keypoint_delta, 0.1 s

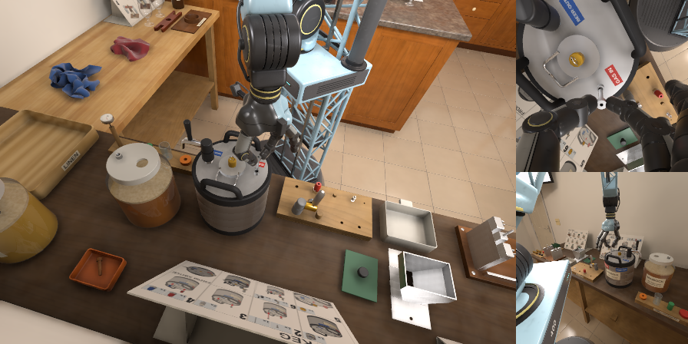R 35 486 430, 0 100 0, 79 0 62, 9, tips 0 -18 175, 30 94 176, 0 14 178, -30 94 176. Base. Camera 763, 5 79 61, 100 -7 0

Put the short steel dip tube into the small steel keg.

R500508501507500504492500493t500506498i500500500m500490496r500500500 B500500500
